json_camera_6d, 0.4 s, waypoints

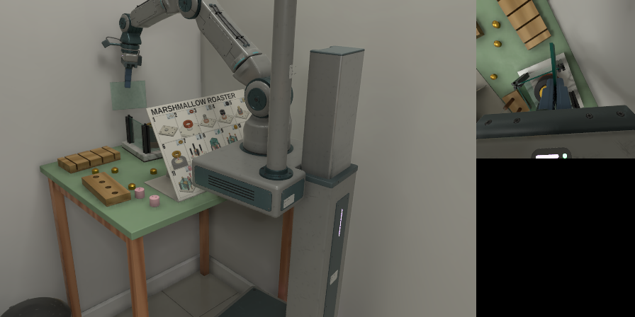R -423 -284 1645, -15 94 32, -35 -35 87, 3. Base. Camera 617, 2 -93 -37
{"arm": {"position": [-0.423, -0.284, 1.645], "rotation": [-0.925, -0.014, -0.380, -0.351, -0.354, 0.867], "gripper": 0.003}, "base": [0.000, 0.000, 0.000]}

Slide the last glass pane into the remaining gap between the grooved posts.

{"arm": {"position": [-0.379, -0.291, 1.697], "rotation": [-0.797, 0.075, -0.600, -0.590, -0.310, 0.745], "gripper": 0.000}, "base": [0.000, 0.000, 0.000]}
